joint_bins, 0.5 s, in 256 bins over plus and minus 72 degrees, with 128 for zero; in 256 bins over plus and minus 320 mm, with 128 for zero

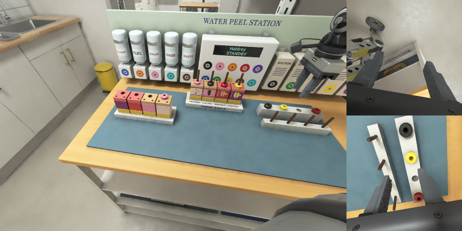R joints 100 87 -93 76 -91 97 -72, 359 -594 153, 0 1 -100, 87 -49 0, 43. L joints 90 112 -57 130 113 -115 -48, 200 420 255, 0 0 -100, 95 33 0, 64. Torso joints 420. Base. Head -20 45. Camera 116 -28 445, 67 -24 -71, -34 -94 0

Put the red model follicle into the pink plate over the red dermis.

113 124 123 85 136 110 89 99 128 128 128 128 128 128 128 149 128 128 128 128 128 128
